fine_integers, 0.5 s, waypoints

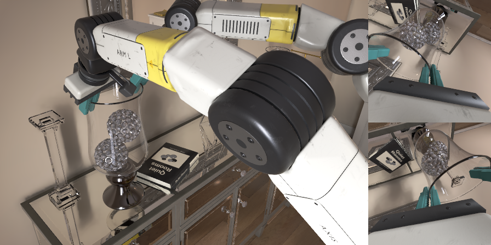R 835 88 390, 59 16 -80, -4 99 17, 8. L 827 236 388, 59 -11 -80, -7 98 -18, 7. Camera 176 563 747, 60 -62 -50, -71 -70 1
83542,8806,38986,226,25046,2246,779,82702,23570,38772,-1589,25004,-2005,722

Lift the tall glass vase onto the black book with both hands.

88069,-10446,40080,34,25026,2490,0,87188,4040,39995,-1411,24969,-2148,45
